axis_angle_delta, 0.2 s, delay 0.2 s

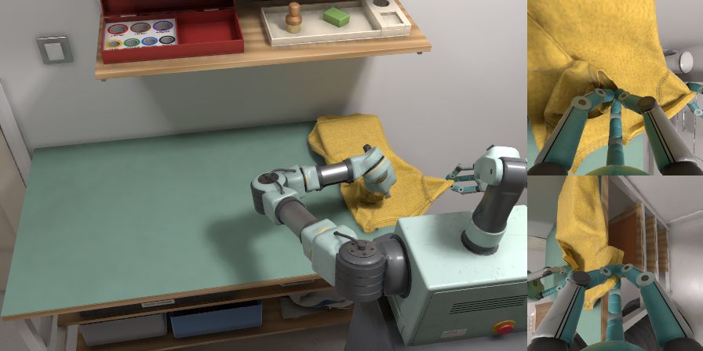R 516 -241 835, 54 60 -59, -41 -42 -81, 0, tips 0 -7 147, 6 3 148, -9 5 148. L 516 -28 834, 40 -40 -82, 44 -70 56, 0, tips 0 6 148, 6 -6 147, -9 -4 148. Base. Camera -551 503 1993, 70 -11 -70, -14 -99 1

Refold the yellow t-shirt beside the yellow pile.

right position: 0.0 0.0 0.4; rotation: -0.61 0.32 -0.73 0.7; gripper: 3.8; thumb: 0.0 2.8 -1.9; index: -3.2 -1.8 -3.0; middle: 3.5 -2.0 -3.0
left position: 0.0 -0.5 -1.5; rotation: 0.36 -0.52 -0.77 0.6; gripper: 3.9; thumb: 0.0 -2.9 -2.0; index: -3.3 2.1 -2.9; middle: 3.4 1.8 -2.9
base: 0.0 0.0 0.0
